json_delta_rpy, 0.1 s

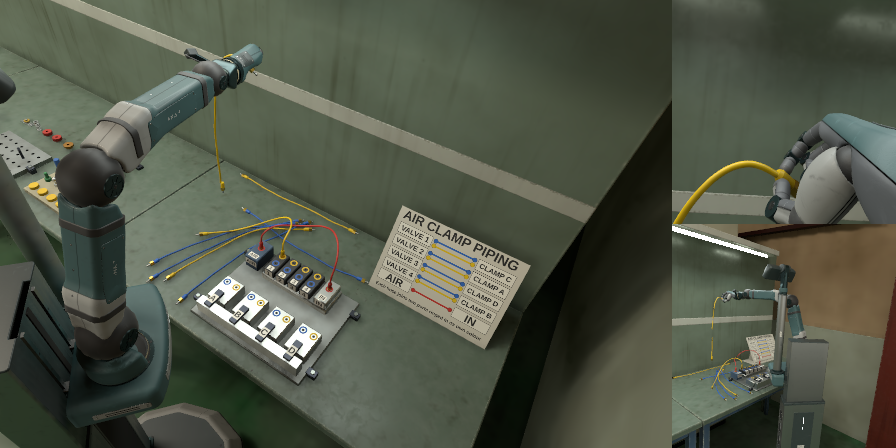R 449 551 650, 13 77 -62, 83 26 49, 0, tips 17 35 105, 19 57 108, 7 45 62. Base. Camera 300 -563 1156, 27 66 -70, 95 -30 9

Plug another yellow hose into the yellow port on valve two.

{"arm": {"position": {"x": -23.0, "y": -5.6, "z": -1.9}, "rotation": {"roll": 0.7, "pitch": 0.7, "yaw": 1.2}, "grip": 0.00, "thumb": {"thumb_x": 0.0, "thumb_y": 1.5, "thumb_z": -1.1}, "index": {"index_x": 0.5, "index_y": -1.5, "index_z": -1.1}}}
